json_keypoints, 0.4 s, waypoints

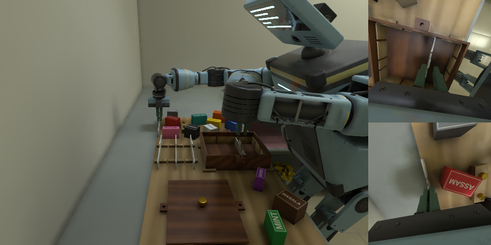R 643 -367 62, 0 0 -100, -100 1 0, 3. L 276 -86 114, 0 -1 -100, -100 0 0, 18. Base. Camera 558 754 511, -4 -92 -39, -100 4 2
{"right": {"points": [642.7, -366.8, 181.6, 654.8, -366.9, 61.7, 631.5, -366.8, 61.6]}, "left": {"points": [275.6, -84.1, 233.7, 256.9, -85.6, 113.7, 295.2, -85.6, 113.8]}, "base": [0.0, 0.0, 0.000]}

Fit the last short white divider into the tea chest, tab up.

{"right": {"points": [642.7, -366.8, 191.6, 653.3, -366.9, 71.7, 632.9, -366.8, 71.6]}, "left": {"points": [279.2, -78.1, 243.1, 258.9, -79.6, 123.0, 300.1, -79.6, 123.1]}}
